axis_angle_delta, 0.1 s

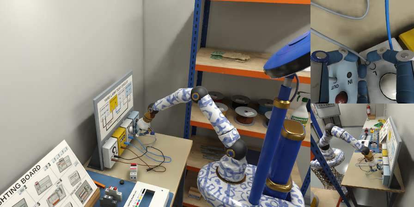R 683 -147 69, 45 1 -89, 74 55 38, 20, tips 0 -17 132, 17 8 131, -16 9 130. Base. Camera 119 1094 1013, 30 -84 -46, -94 -34 1

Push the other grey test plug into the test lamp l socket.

position: -0.6 0.0 0.8; rotation: 0.43 0.86 -0.28 0.1; gripper: 3.8; thumb: 0.0 -1.0 0.0; index: 0.8 0.6 0.2; middle: -0.6 0.4 0.2
base: 0.0 0.0 0.0
